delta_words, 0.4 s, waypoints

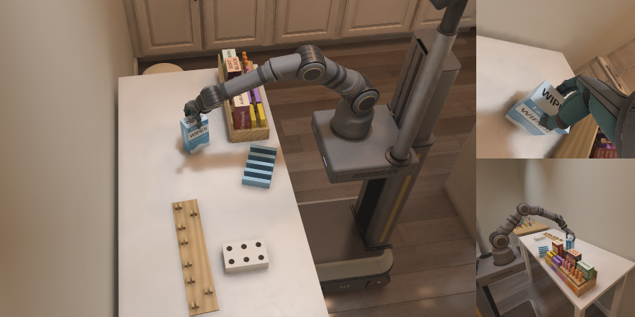R -148 1243 1230, 0 100 0, -58 0 81, 47, tips 12 10 104, 18 69 105, 3 70 105. Base. Camera 1373, 0 76 65, 100 -1 0

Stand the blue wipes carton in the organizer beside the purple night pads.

R up 27 close 15t501511499i500493499m500495499 B500500500
